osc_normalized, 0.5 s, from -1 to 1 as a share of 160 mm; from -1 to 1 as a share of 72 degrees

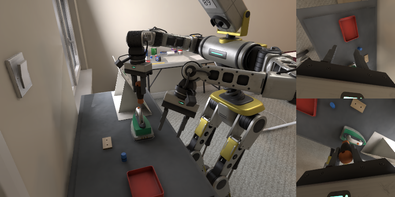R 519 6 252, -1 0 -100, 47 -89 0, 33. L 507 240 191, 41 2 -91, 74 -59 32, 54. Base. Camera 783 717 574, -35 -83 -43, -91 41 -4

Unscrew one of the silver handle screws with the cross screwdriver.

[-0.001, 0.004, -0.045, 0.000, -0.003, 0.191, 0.99, 0.000, 0.000, 0.000, 0.000, 0.000, 0.000, 0.02, 0.000, 0.000, 0.000]
